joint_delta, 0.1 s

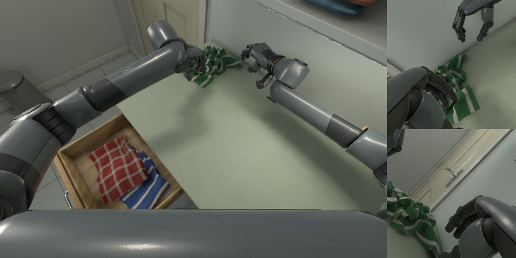R joints 26 54 -43 92 7 -16 49, 703 -220 887, 53 13 -84, 76 37 54, 34, tips 17 22 124, 26 72 125, 6 72 125, -15 72 121. L joints 49 33 -51 96 43 -62 26, 635 -3 898, 4 -3 -100, -80 60 -5, 46, tips 17 -15 123, 26 -78 125, 6 -78 124, -15 -79 121. Torso joints 633. Base. Head 0 60. Camera 116 0 1370, 50 0 -87, 0 -100 0

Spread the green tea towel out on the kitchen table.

R524457490414489567466499t500500500i500500500m500500500r500500500 L540448481408513514477499t500500500i499500500m500500500r500500500 B500500500
